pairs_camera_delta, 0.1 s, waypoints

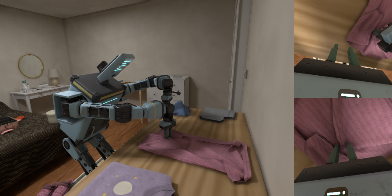R 147 267 1124, 5 97 23, -85 16 -50, 25. L 162 93 1263, 5 97 24, -42 24 -87, 32. Base. Camera 1333, -4 -97 -24

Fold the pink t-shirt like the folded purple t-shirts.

R: position x=-1 y=-12 z=-5 rotation rx=+0.0 ry=-0.6 rz=-0.3 grip=+5 | L: position x=+0 y=+0 z=+0 | base forward=+0 left=+0 turn_left=+0.0
